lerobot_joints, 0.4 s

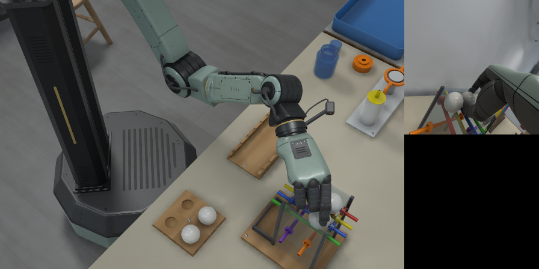R joints 50 36 90 -33 -66 36, 495 -657 970, 14 -50 -85, 0 -86 50, 21, tips 19 29 148, 20 85 150, 8 53 80, -13 50 71. Torso joints 523. Base. Camera 217 -1129 1903, 5 59 -80, 100 -9 -1
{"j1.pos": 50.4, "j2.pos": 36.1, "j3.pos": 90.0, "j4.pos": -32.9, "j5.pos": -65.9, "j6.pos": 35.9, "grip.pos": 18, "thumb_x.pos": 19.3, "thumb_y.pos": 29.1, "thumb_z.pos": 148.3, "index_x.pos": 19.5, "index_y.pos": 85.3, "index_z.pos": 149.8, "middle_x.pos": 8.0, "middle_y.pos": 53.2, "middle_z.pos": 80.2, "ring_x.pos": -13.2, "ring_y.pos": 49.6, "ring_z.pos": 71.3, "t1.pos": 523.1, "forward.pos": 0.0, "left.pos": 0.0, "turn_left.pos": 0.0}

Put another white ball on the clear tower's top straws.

{"j1.pos": 50.4, "j2.pos": 36.1, "j3.pos": 89.8, "j4.pos": -32.9, "j5.pos": -65.8, "j6.pos": 36.0, "grip.pos": 18, "thumb_x.pos": 19.8, "thumb_y.pos": 28.5, "thumb_z.pos": 148.4, "index_x.pos": 19.5, "index_y.pos": 85.4, "index_z.pos": 149.8, "middle_x.pos": 7.9, "middle_y.pos": 52.7, "middle_z.pos": 80.8, "ring_x.pos": -13.2, "ring_y.pos": 49.1, "ring_z.pos": 71.9, "t1.pos": 523.1, "forward.pos": 0.1, "left.pos": 0.0, "turn_left.pos": 0.0}
